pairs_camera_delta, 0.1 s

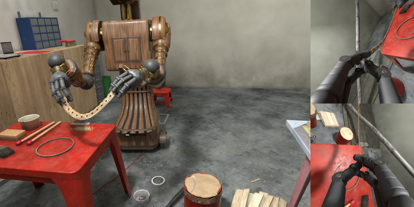R -384 -12 934, 36 80 -47, -31 -38 -87, 0, tips 0 -8 145, 23 -11 140, 0 8 148, -23 -11 140. L -159 -49 879, -61 51 -61, -21 64 74, 0, tips 0 2 143, 23 11 141, 0 -12 151, -23 11 141. Camera 980, -5 -94 -34

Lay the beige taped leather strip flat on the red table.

R: position x=-3 y=-9 z=+0 rotation rx=-1.1 ry=-0.2 rz=+2.9 thumb thumb_x=+0 thumb_y=+25 thumb_z=-15 index index_x=+0 index_y=-1 index_z=+0 middle middle_x=+0 middle_y=-20 middle_z=-9 ring ring_x=+0 ring_y=-1 ring_z=+0 | L: position x=-2 y=+1 z=+1 rotation rx=-1.1 ry=-0.2 rz=+2.9 grip=+21 thumb thumb_x=+0 thumb_y=+26 thumb_z=+2 index index_x=+0 index_y=-31 index_z=+5 middle middle_x=+0 middle_y=-9 middle_z=-4 ring ring_x=+0 ring_y=-31 ring_z=+5
